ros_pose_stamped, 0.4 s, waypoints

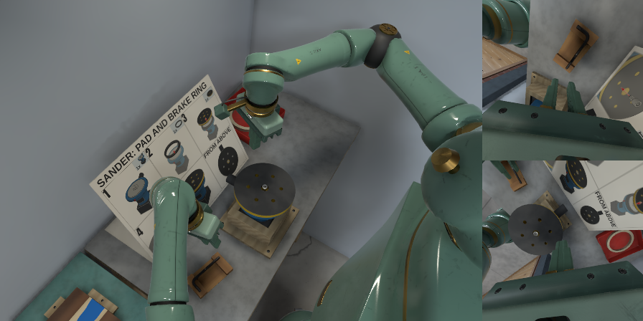R 436 -194 1134, 0 0 -100, 90 -43 0, 0. L 422 10 984, -31 -18 -93, 94 7 -32, 19. Base. Camera 209 309 1810, 27 -53 -81, -85 -52 6
right_pose: {position: {x: 0.4359, y: -0.1941, z: 1.1343}, orientation: {x: 0.846, y: 0.534, z: 0.000, w: 0.002}}
right_gripper: {position: 0.0000}
left_pose: {position: {x: 0.4218, y: 0.0101, z: 0.9836}, orientation: {x: -0.661, y: -0.728, z: 0.172, w: 0.054}}
left_gripper: {position: 0.0186}
base: {forward: 0.0000, left: 0.0000, turn_left: 0.000}

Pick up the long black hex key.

right_pose: {position: {x: 0.4359, y: -0.1942, z: 1.1345}, orientation: {x: 0.846, y: 0.534, z: 0.000, w: 0.002}}
left_pose: {position: {x: 0.4248, y: 0.0271, z: 0.9327}, orientation: {x: -0.772, y: -0.598, z: 0.140, w: 0.164}}
base: {forward: 0.0000, left: -0.0001, turn_left: 0.000}
